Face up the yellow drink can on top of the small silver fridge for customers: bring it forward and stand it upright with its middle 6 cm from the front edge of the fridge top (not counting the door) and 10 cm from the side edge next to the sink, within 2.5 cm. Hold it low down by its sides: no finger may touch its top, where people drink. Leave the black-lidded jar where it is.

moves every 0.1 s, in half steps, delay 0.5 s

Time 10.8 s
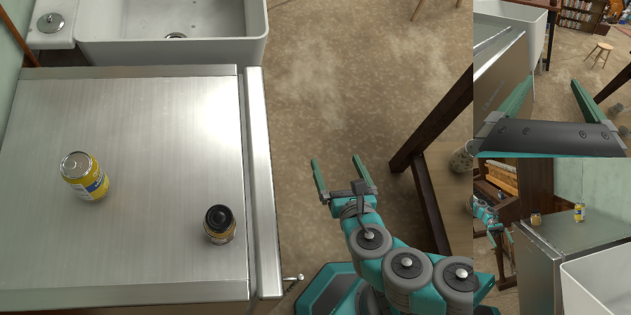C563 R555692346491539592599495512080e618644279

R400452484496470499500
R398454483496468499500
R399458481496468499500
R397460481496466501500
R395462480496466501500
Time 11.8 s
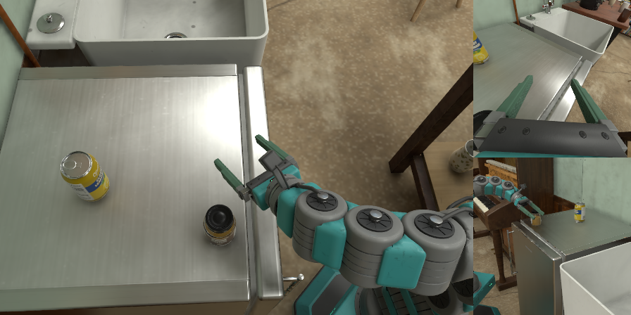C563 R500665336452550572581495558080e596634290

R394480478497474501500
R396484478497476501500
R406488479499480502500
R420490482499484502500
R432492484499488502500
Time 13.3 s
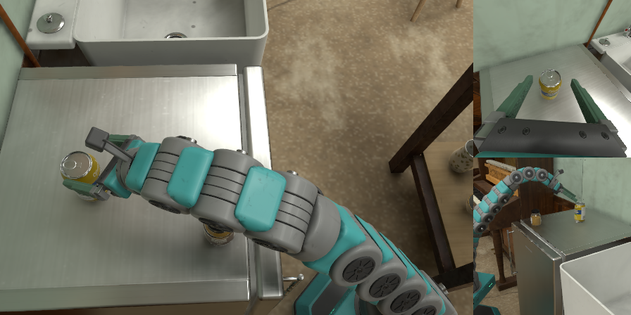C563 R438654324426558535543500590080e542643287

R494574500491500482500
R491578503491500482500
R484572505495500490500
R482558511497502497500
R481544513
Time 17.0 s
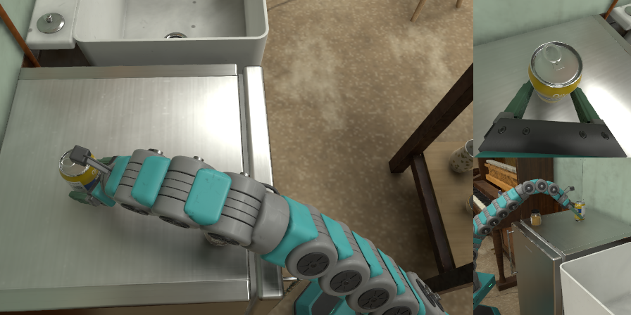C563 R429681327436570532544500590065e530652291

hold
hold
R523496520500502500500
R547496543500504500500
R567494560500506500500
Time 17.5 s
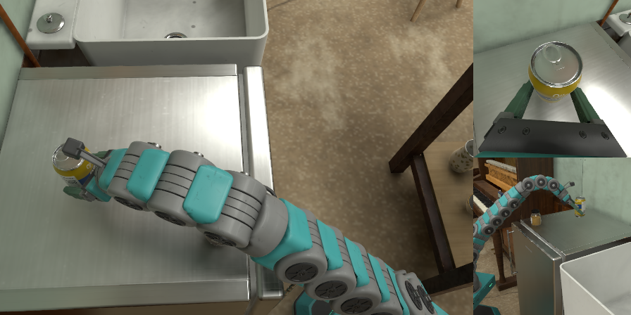C563 R429675327436570531544500590065e527652289

R574494569500508500500
R575496571498510499500
R577496572498512499500
R577492574500512500500
R575496571501512498500e551498542
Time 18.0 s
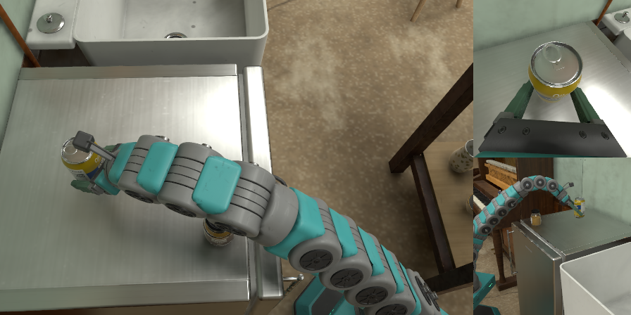C563 R433675332436569532545500589065e534648294

R575496573500512500500
R574498571500512500500
R575498571499512497500
R574498569500512500500
R569500565500510500500
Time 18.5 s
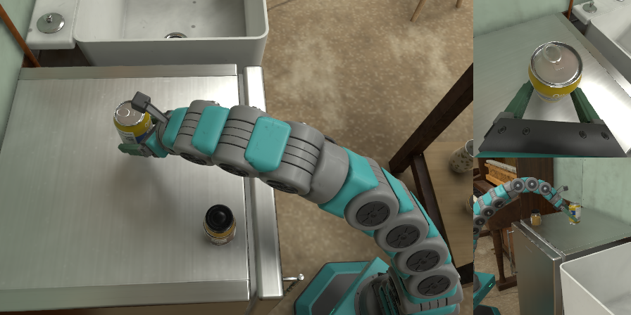C563 R453675351439569538553500585065e554642308

R563502559500508500500
R555508550
R547514543500502500500
R536520533
R523524520
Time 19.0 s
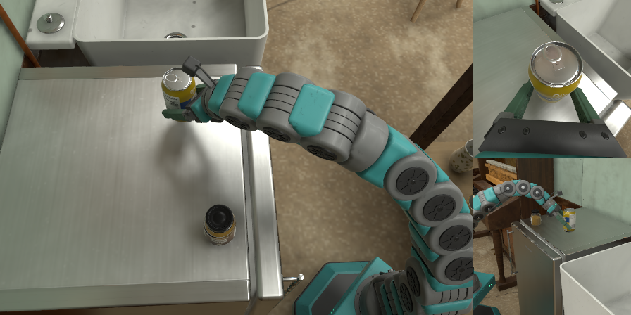C563 R474675371444569545563500578065e569641319

R514524509
R506522502
R502512501
hold
hold
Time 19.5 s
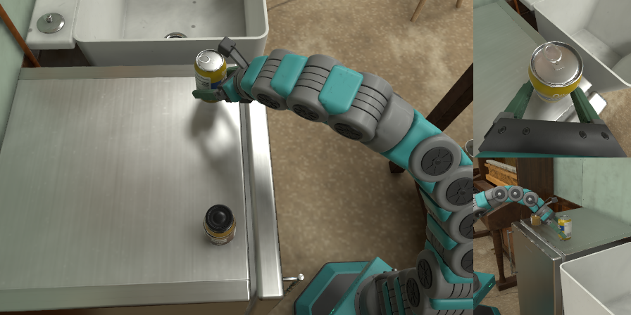C563 R487679385445569547566500575065e580643327

R503498499500500500515
hold
hold
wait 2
R502498501
R504496499
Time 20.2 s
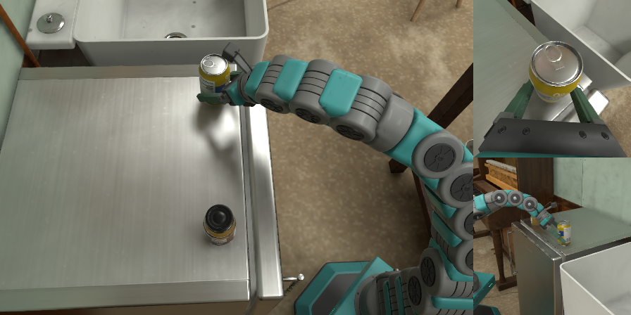C563 R489684386446569547566500575065e582645329

R517478487
R532458473
R546440463
R554430457500500500500
R556424453503500503500
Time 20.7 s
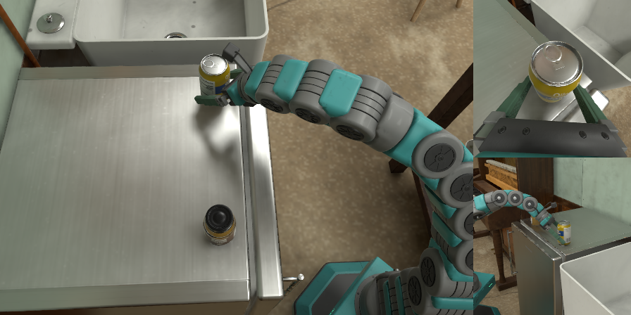C563 R489684386446569547566500575080e582645329

R554420452504500506500e555474468
R550426457504500506500e547476471
R539442464503500503500e534480473
R521466480
R506488494
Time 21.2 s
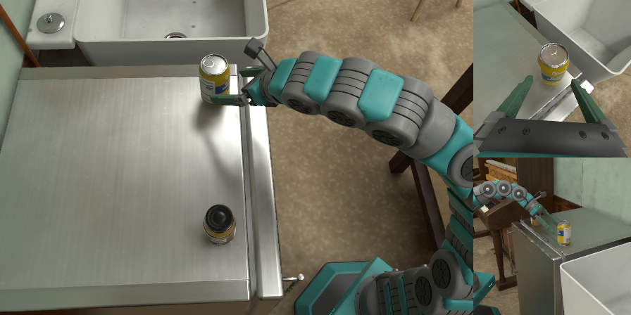C563 R499670377445568548566500575080e591639323

hold
hold
hold
hold
hold
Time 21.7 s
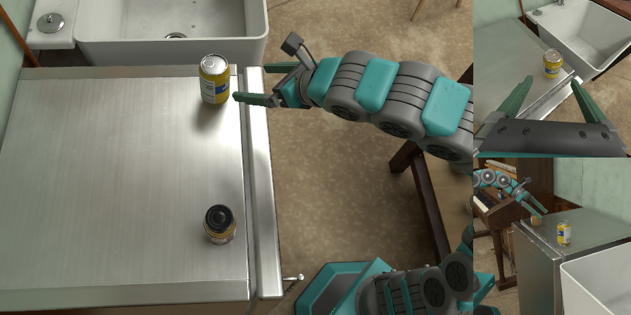C563 R509655368442564551566500575080e603633315

hold
hold
hold
hold
hold
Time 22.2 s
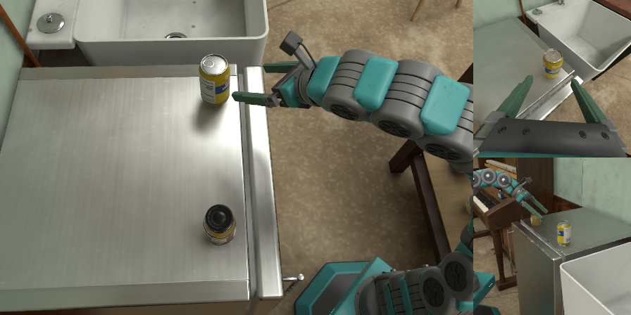C563 R509655368443564551566500575080e603633315

hold
hold
hold
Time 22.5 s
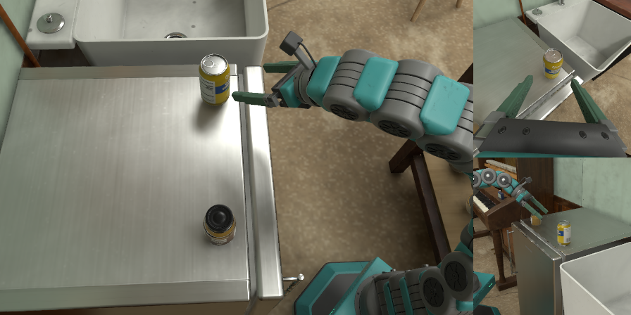C563 R509655368443564551566500575080e603633315

hold
hold
hold
hold
hold
R502500501
done
